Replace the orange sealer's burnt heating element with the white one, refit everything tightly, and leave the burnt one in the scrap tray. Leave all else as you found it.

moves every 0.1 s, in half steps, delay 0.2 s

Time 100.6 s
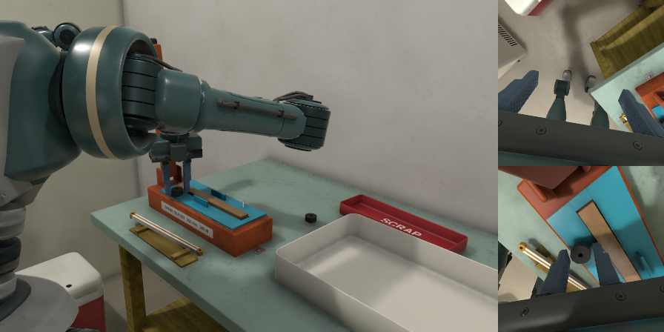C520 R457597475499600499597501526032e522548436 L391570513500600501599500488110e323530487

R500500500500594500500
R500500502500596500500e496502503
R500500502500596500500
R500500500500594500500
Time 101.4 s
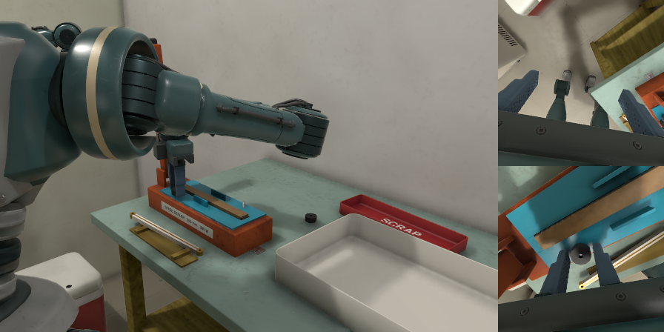C520 R457597475500600500537500407032e521551435 L391570513500600501599500488110e323530487

R500500500498596500500
R500500500500588500500
R500500500500556500500
hold
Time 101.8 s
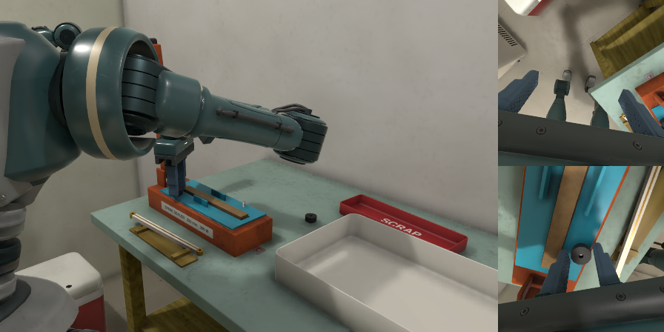C520 R457597475500600499467499406032e520553435 L391570513500600501599500488110e323530487

hold
R500500500500500500479
hold
hold
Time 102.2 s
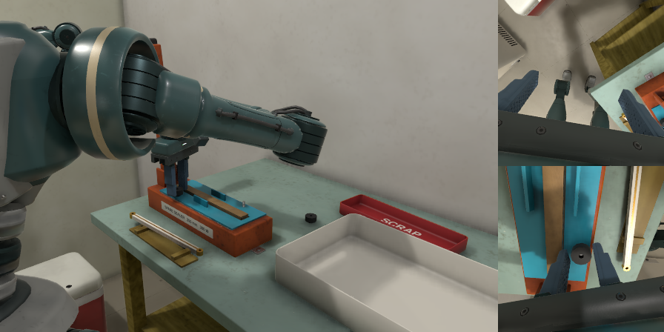C520 R457597475499600499452499412032e520554435 L391570513500600501599500488110e323530487

hold
R500500500502492500500
R500500500502460500500
R500500500500424500500
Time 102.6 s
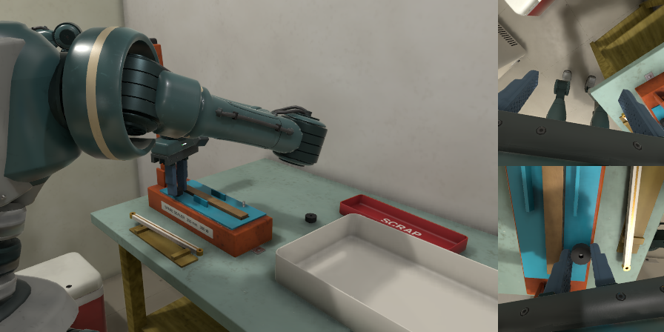C520 R457597475499600499453499412026e520554435 L391570513500600501599500488110e323530487

R500500500502408500500
R500500500502404500500
R500500500502406500500
R500500500502404500500
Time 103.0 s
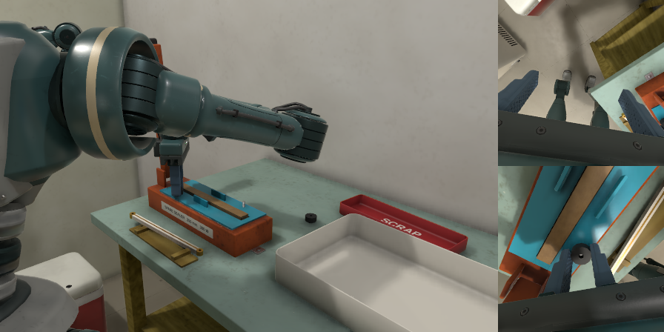C520 R457597475500600499507499400026e520553435 L391570513500600501599500488110e323530487

R500500498502404500500
R500500498502406502500
R500500498502406502500
R500500498500406502500
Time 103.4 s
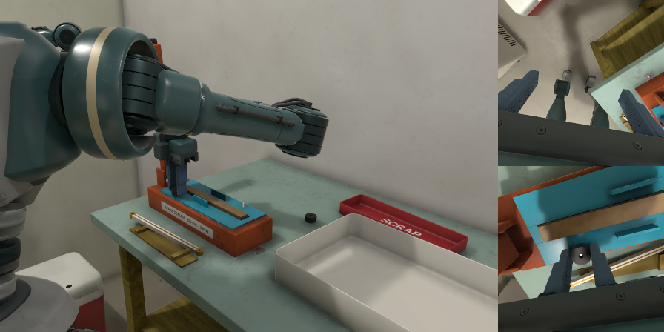C520 R457597475500600499572500431026e521551436 L391570513500600501599500488110e323530487

R500500498500404502500
R500500498500404502500
R500500498500404502500
R502500498500406502500
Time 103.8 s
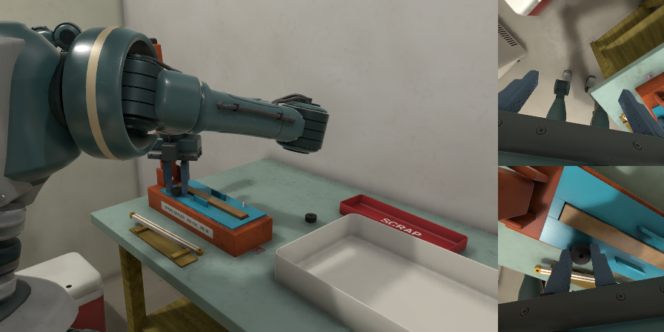C520 R457597475500600499600500495026e521549436 L391570513500600501599500488110e323530487

R502500498500414502500
R502502498500424502500
R502502498498448502500
R502502498498468502510
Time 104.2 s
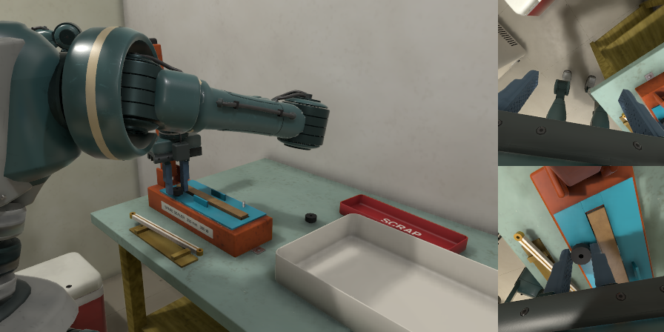C520 R457597475500600500581500559026e521547436 L391570513500600501599500488110e323530487

R502502498498486500507
R502500498498496500500
hold
R500500500500508502500
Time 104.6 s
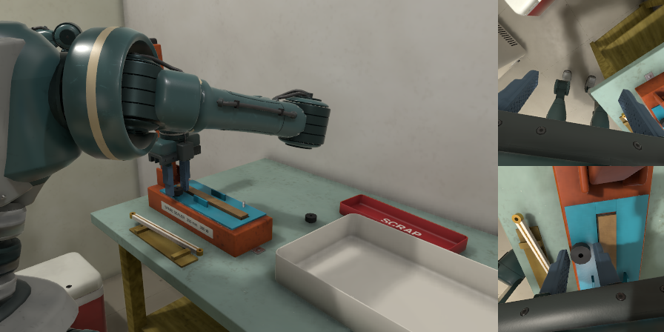C520 R457597475500600499567500574033e522547436 L391570513500600501599501488110e323530487

R500500500500540500500
R500500500500576500500e500500500
R498500502500592500500
R500500500500596500500
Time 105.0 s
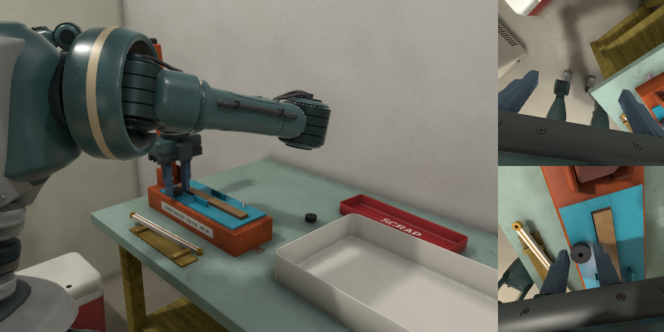C520 R457597475500600499581501559033e522547436 L391570513500600501599501488110e323530487

R500500500500596500500
R500500500500596500500
R500500500500596500500
R500500500500596500500
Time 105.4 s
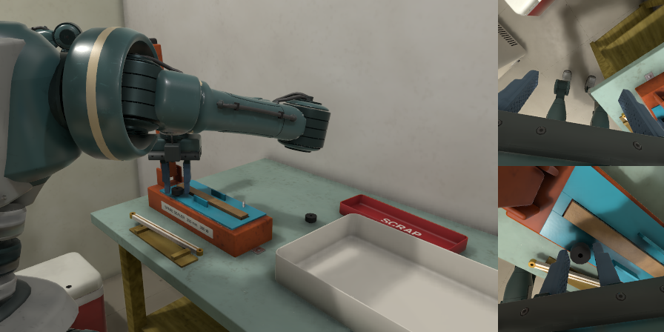C520 R457597475499600500600501491033e522548436 L391570513500600501599501488110e323530487

R500500500498596500500
R500500500500596500500
R500500500500596500500
R500500500500594500500
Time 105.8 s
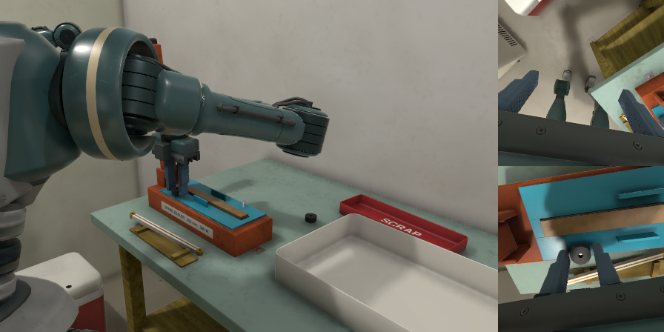C520 R457597475499600500568500427033e521550435 L391570513500600501599500488110e323530487

R500500500500596500500
R500500500500596500500e498502500
R500500500500596500500
R500500500500588500500
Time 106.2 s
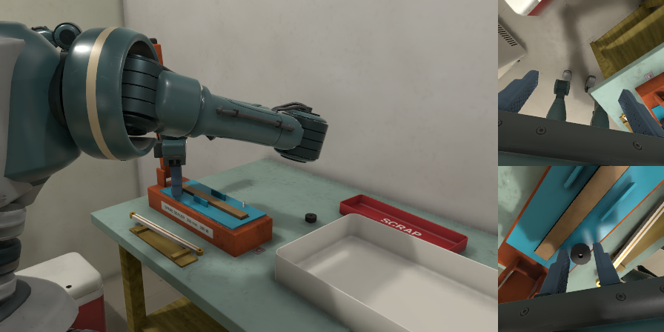C520 R457597475500600500502500400033e520553435 L391570513500600501599500488110e323530487

R500500500500554500500
R500500500500518500500
hold
R500500500500500500478
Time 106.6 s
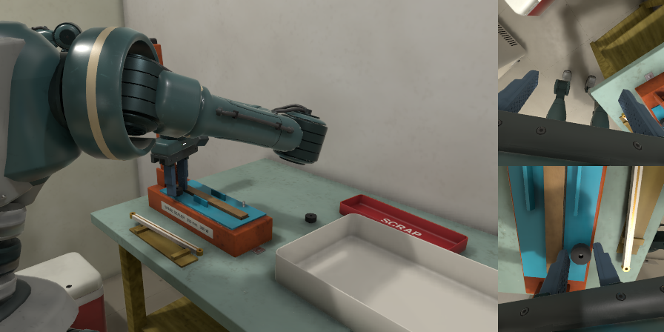C520 R457597475500600500454500411033e520553435 L391570513500600501599500488110e323530487

hold
hold
hold
R500500500500492500500
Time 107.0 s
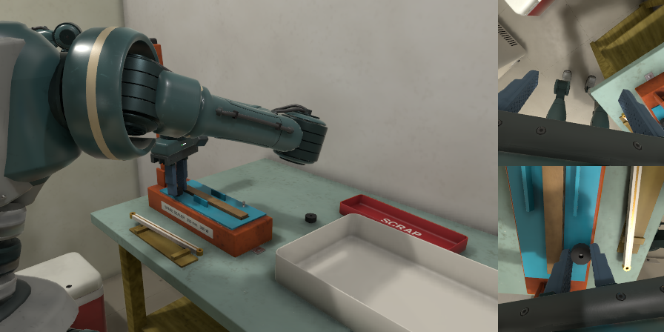C520 R457597475500600500452500412025e520553435 L391570513500600501599500488110e323530487

R500500500500458500500
R500500500500424500500
R500500500500408500500
R500500500500406500500
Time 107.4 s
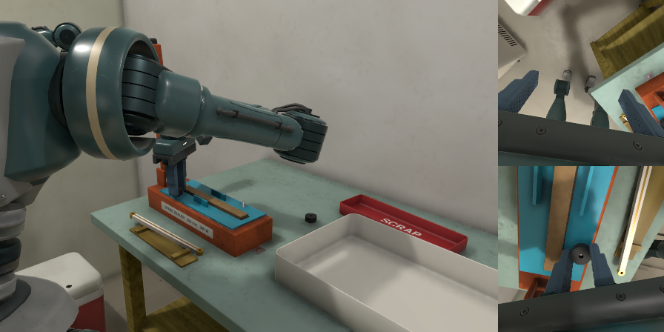C520 R457597475500600500472500404024e520553435 L391570513500600501599501488110e323530487

R500500500500404500500
R500500500500404500500
R500500498500406500500
R500500498500404500500
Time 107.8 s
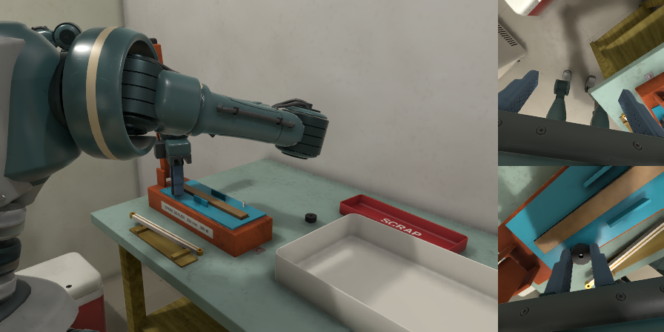C520 R457597475500600500542500409024e521551435 L391570513500600501599501488110e323530487

R500500498500404500500
R500502498500404500500
R500502498500404500500
R500502498500404502500
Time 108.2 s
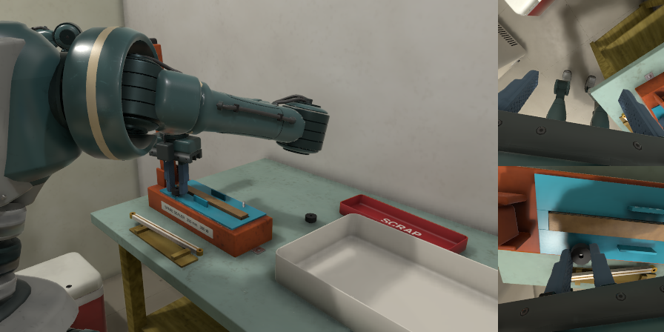C520 R457597475500600500592500461024e521549436 L391570513500600501599500488110e323530487

R500502498500404502500
R502502498500406502500
R502502498500404502500
R502502498500412502500
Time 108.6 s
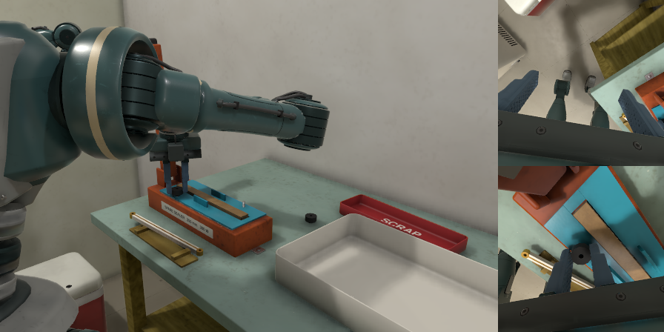C520 R457597475500600500595500532024e521548436 L391570513500600501599500488110e323530487

R502502498500444502500
R502502498500480500500
hold
hold
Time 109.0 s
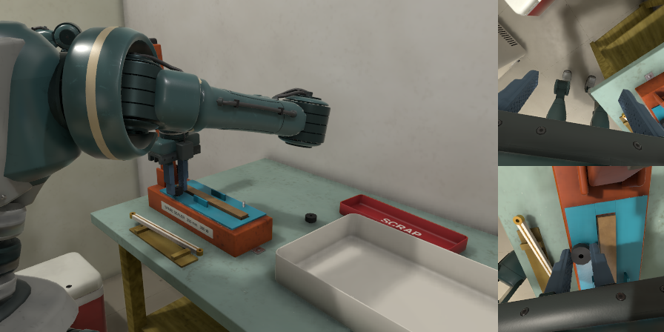C520 R457597475499600500567500574024e522546436 L391570513500600501599500488110e323530487

R502502498498500500510
R502502498498500500508
hold
R500500500500502500500
R500500500500524500500
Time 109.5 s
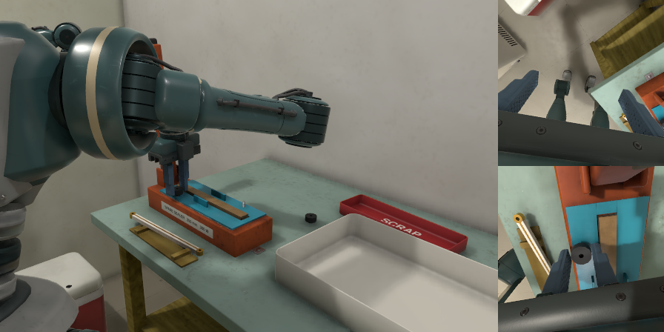C520 R457597475499600499566501575032e522546436 L391570513500600501599500488110e323530487

R500500500500560500500
R500500500500586500500
R500500500500596500500
R500500500500596500500
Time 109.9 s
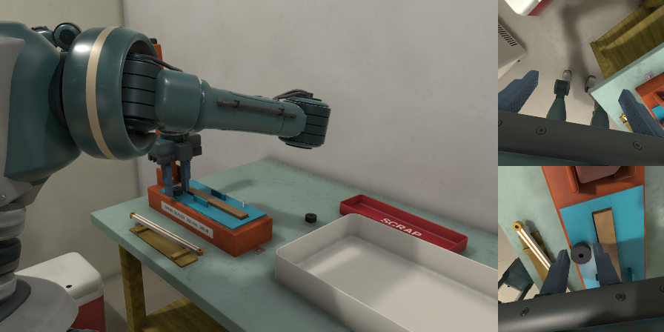C520 R457597475499600499581501559032e522547436 L391570513500600501599500488110e323530487

R500500500500594500500e498502500
R500498502500594500500
R500500502500596500500
R500500500500596500500
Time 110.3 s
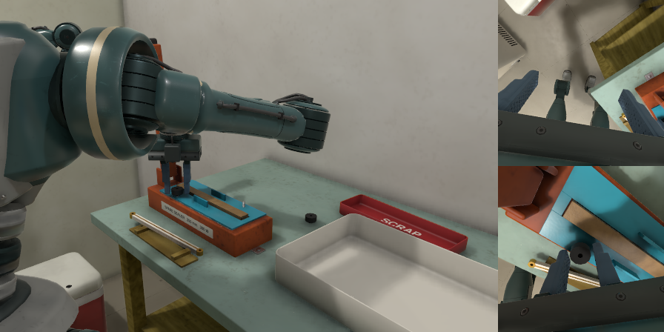C520 R457597475499600500600501491032e521548436 L391570513500600501599501488110e323530487

R500500500500596500500
R500500500500596500500
R500500500498594500500
R500500500500594500500
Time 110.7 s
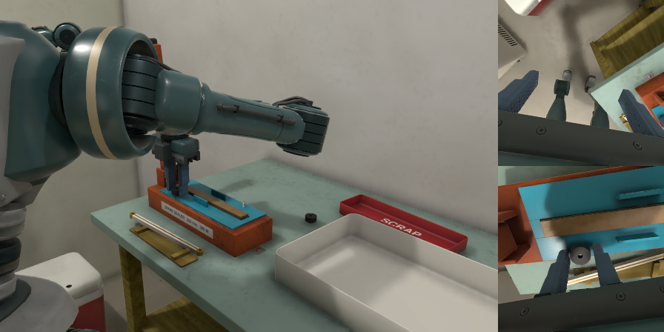C520 R457597475500600500568500427032e521550435 L391570513500600501599500488110e323530487

R500500500500596500500
R500500500500596500500
R500500500500598500500
R500500500500572500500
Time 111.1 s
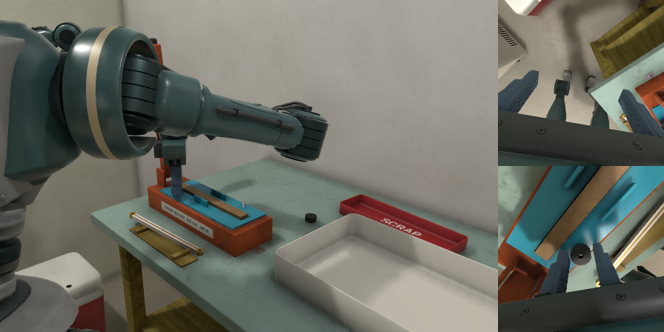C520 R457597475500600500503500400032e520552435 L391570513500600501599500488110e323530487

R500500500500532500500
R500500500500508500500
hold
R500500500500500500478
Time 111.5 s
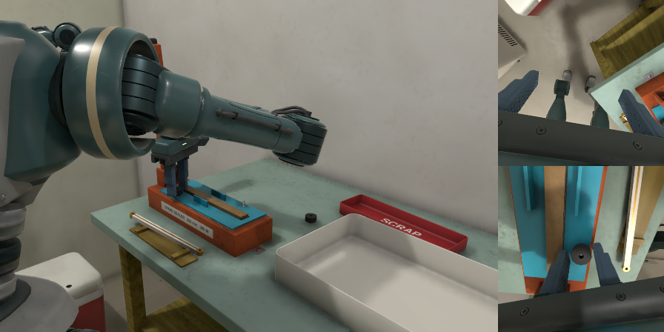C520 R457597475500600500453500412032e520554435 L391570513500600501599500488110e323530487

hold
hold
hold
R500500500500478500500
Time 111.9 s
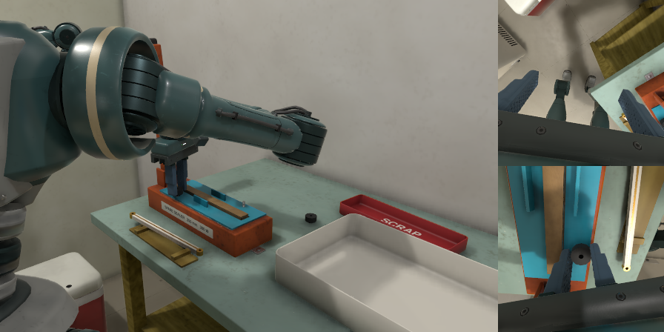C520 R457597475500600500452500412025e520554435 L391570513500600501599500488110e323530487

R500500500500440500500
R500500500500414500500
R500500500500406500500
R500500500500404500500
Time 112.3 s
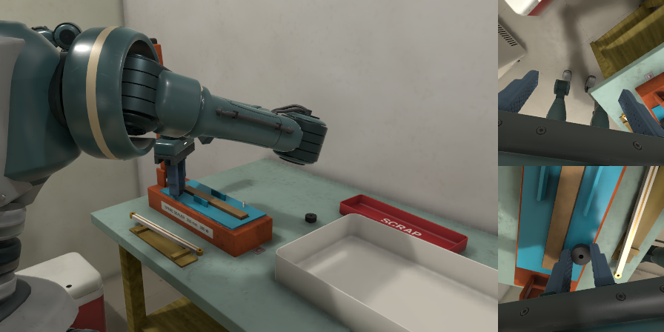C520 R457597475500600500472500404025e520554435 L391570513500600501599500488110e323530487

R500500500500404500500
R500500498500404500500
R500500498500404502500
R500500498500404502500
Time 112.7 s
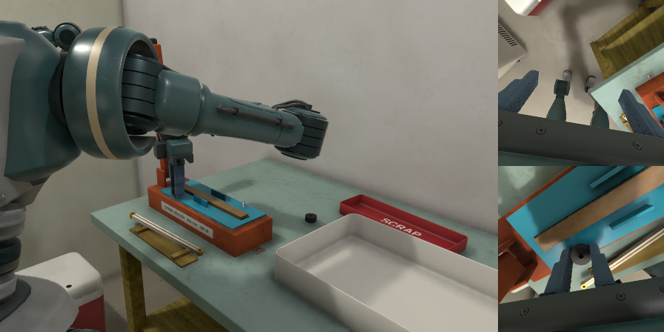C520 R457597475500600500550500414025e521551435 L391570513500600501599500488110e323530487

R500500498500406502500e504484501
R500502498500406502500
R500502498500404502500
R500502498500404502500
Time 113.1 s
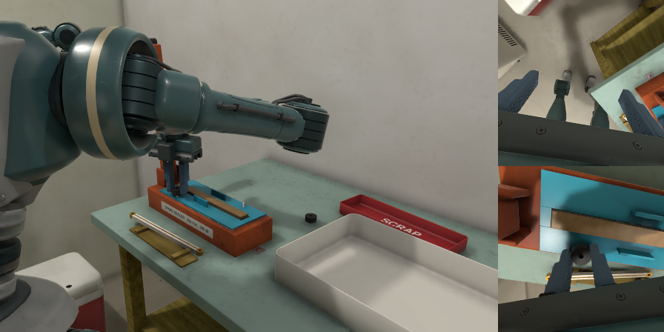C520 R457597475500600500595500469025e521549436 L391570513500600501599500488110e323530487

R500502498500404502500
R502502498500410502500
R502502498500420500500
R502502498500436500500
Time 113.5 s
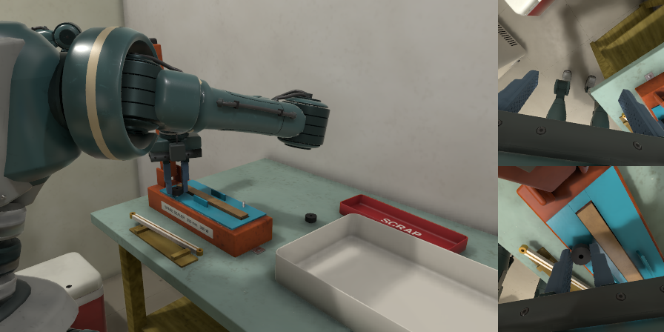C520 R457597475500600500595500532025e521547436 L391570513500600501599500488110e323530487

R502502498500458500500
R502502498500478500510
R502502498500492500508
hold
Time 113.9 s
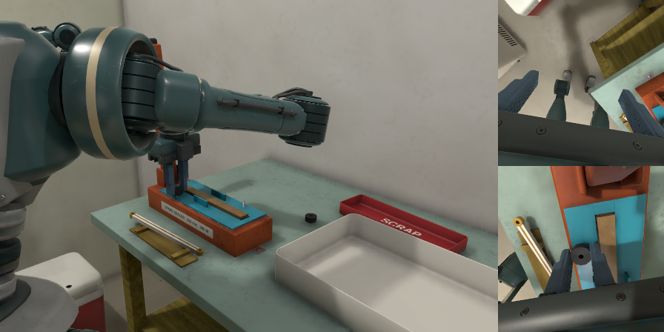C520 R457597475499600500568501573025e522546436 L391570513500600501599500488110e323530487

hold
R500500500500522500500
R500500500500560500500
R500500500500586500500
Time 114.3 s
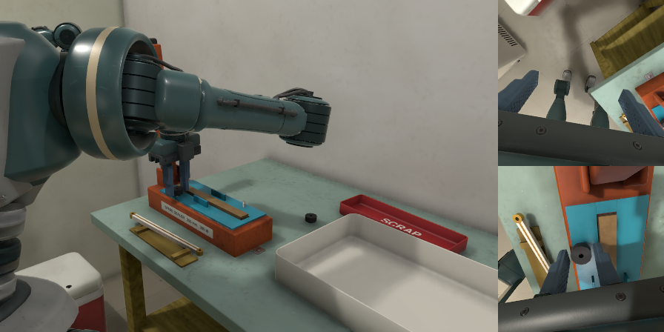C520 R457597475499600500568501573033e522546436 L391570513500600501599500488110e323530487

R500500500498594500500
R500498500498596500500
R500500500500596500500
R500500500500596500500
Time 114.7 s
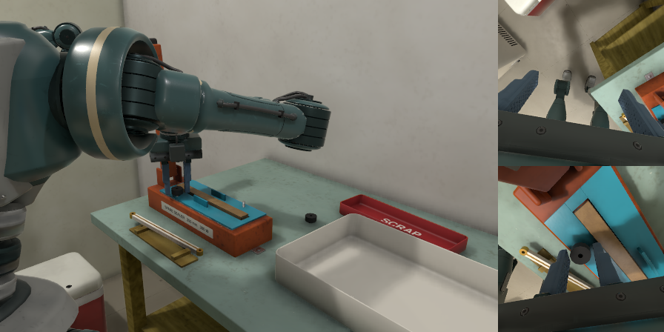C520 R457597475499600500598501518033e522548436 L391570513500600501599500488110e323530487

R500500500500594500500
R500500502500596500500
R500500502500596500500e496500503
R500500500498594500500
